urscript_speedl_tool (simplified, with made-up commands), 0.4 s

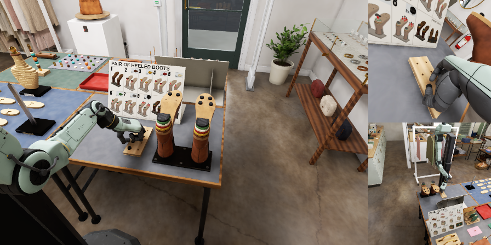R -238 694 673, 0 100 0, 90 0 44, 10, tips 22 36 129, 23 77 131, 8 53 89, -13 49 79. Base. Camera 714, 0 65 76, 100 -1 0

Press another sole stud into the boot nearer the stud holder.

speedl(in_tool([0.000, 0.000, 0.008, 0.00, 0.00, 0.00]), a=5)
rq_move(246)
set_thumb([0.000, 0.010, 0.000])
set_index([0.001, -0.012, 0.000])
set_middle([0.000, 0.000, 0.000])
set_ring([0.000, 0.000, 0.000])
set_base([0.000, 0.000, 0.000])
